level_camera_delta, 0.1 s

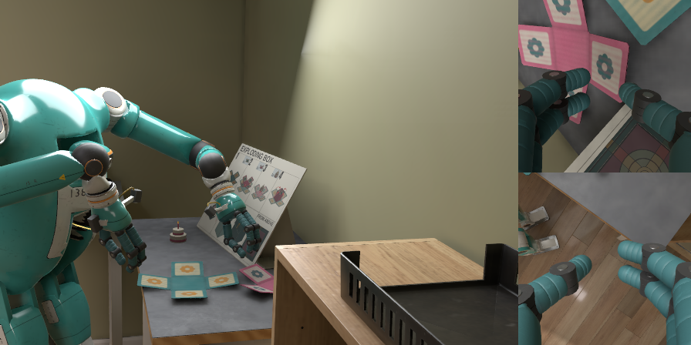R -256 454 1251, 23 93 29, 79 0 -62, 21, tips 0 -20 145, 12 19 147, -12 19 147. L -15 524 1557, 41 83 -38, -62 56 55, 23, tips 0 21 145, 12 -20 147, -12 -20 147. Base. Camera 593, 1 20 98, 100 -3 0

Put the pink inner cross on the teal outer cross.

R500500500500500500501t500500500i500500500m500500500 L504532499500500500501t500500500i500500500m500500500 B500500500
